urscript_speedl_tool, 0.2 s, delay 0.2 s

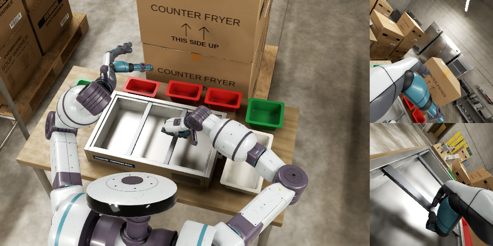R -61 1592 1188, 7 95 29, -96 -2 28, 5, tips 24 41 133, 26 79 134, 9 56 78. L -179 1027 1104, 81 20 54, 57 -8 -82, 119, tips 21 13 152, 30 -130 154, 6 -130 154. Base. Camera 1678, -1 78 62, 100 2 0

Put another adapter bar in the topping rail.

speedl(in_tool([0.003, 0.006, 0.012, 0.00, 0.00, 0.00]), a=5) # right
rq_move(255) # right
set_thumb([0.000, 0.000, 0.000]) # right
set_index([0.000, 0.000, 0.000]) # right
set_middle([0.000, 0.000, 0.000]) # right
speedl(in_tool([0.000, 0.000, 0.000, 0.00, 0.00, 0.00]), a=5) # left
rq_move(0) # left
set_thumb([0.000, 0.000, 0.000]) # left
set_index([0.000, 0.000, 0.000]) # left
set_middle([0.000, 0.000, 0.000]) # left
set_base([0.000, 0.000, 0.00])
